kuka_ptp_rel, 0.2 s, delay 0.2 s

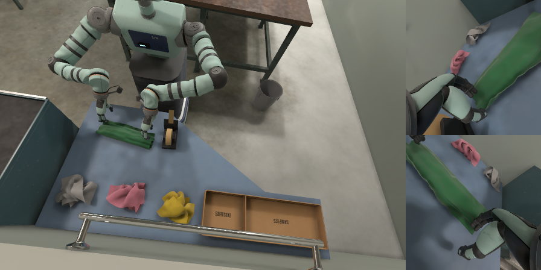R joints 63 50 -42 123 88 -128 121, 512 -147 24, -14 2 -99, 98 -15 -14, 46, tips 13 10 105, 18 69 105, 4 69 105. L joints 105 53 -89 109 76 -81 104, 581 80 45, 1 7 -100, -99 15 0, 36, tips 13 -15 104, 17 -64 106, 3 -64 105. Torso joints 119. Base. Camera 961 297 875, -44 5 -90, -12 99 11

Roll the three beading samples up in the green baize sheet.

R: PTP_REL {A1 0.53, A2 0.49, A3 0.64, A4 0.63, A5 -0.39, A6 0.17, A7 -0.57}
R: GRIP(41.4)
R: SET_thumb({thumb_x -0.1, thumb_y 3.4, thumb_z 0.0})
R: SET_index({index_x -0.1, index_y -3.3, index_z 0.0})
R: SET_middle({middle_x 0.0, middle_y -2.8, middle_z 0.0})
L: PTP_REL {A1 -0.04, A2 -0.31, A3 0.12, A4 -0.74, A5 0.02, A6 -0.07, A7 0.71}
L: GRIP(35.5)
L: SET_index({index_x 0.0, index_y 0.9, index_z 0.0})
